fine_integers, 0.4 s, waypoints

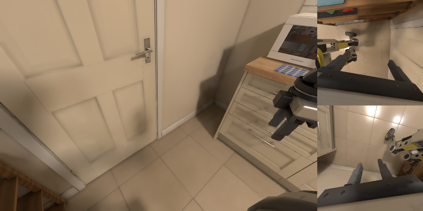R 211 -431 194, 0 0 -100, -66 75 0, 44. L 331 242 274, 0 0 -100, 100 -4 0, 110. Base. Head -22 40. Camera 119 -32 481, 71 -28 -65, -37 -93 0
21126,-43119,19389,11073,-29368,-54,4421,33109,24182,27399,-22683,-21704,8,11000,0,0,0,-3760,7036

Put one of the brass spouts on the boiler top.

21158,-43060,19444,11068,-29364,-36,4421,33104,24285,27315,-22677,-21701,24,11000,9329,1120,2344,-3751,7032
